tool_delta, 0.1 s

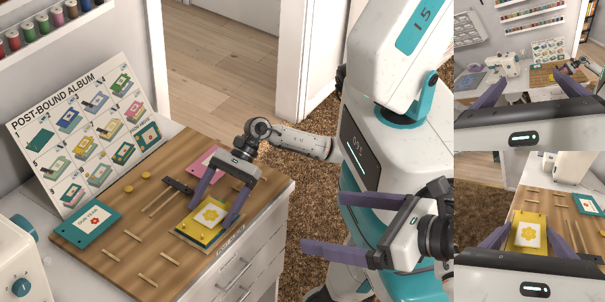R -56 1226 1133, -50 56 -66, -80 0 60, 99. L 163 798 720, -78 37 50, 56 6 83, 128. Base. Camera 1279, -1 66 75, 100 1 0

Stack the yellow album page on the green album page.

R499500500500500500515 L500500500 B500500500
